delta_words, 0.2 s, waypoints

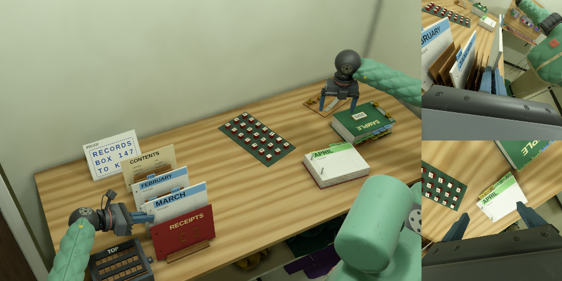R 468 1130 1330, 0 100 0, 100 0 -9, 102. L -201 1201 884, 88 34 34, 42 -21 -88, 5. Base. Camera 1388, 0 70 72, 100 1 0

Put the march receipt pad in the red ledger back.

R away 1 L up 90 away 19 tipaway 0 close 4 B500500501
